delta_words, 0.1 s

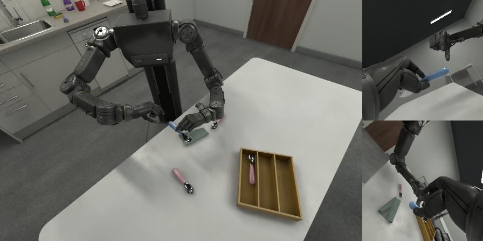R -145 518 464, 56 83 -1, 73 -48 49, 20, tips 12 17 104, 13 63 106, 5 37 62, -8 33 56, -18 33 50. L -65 562 424, -78 47 -41, 29 86 42, 1, tips 13 -30 104, 13 -48 105, 5 -38 53, -8 -35 47, -18 -35 43. Camera 714, -7 76 64, 100 10 0

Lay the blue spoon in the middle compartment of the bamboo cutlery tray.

R left 8 down 5 away 3 tipaway 3 cw 7 tipleft 1t500500500i500500500m500500499l501500499 L right 33 down 1 near 14 tipaway 4 ccw 10 tipleft 1 close 1t501488496i502511496m500500500r500501501l500500500
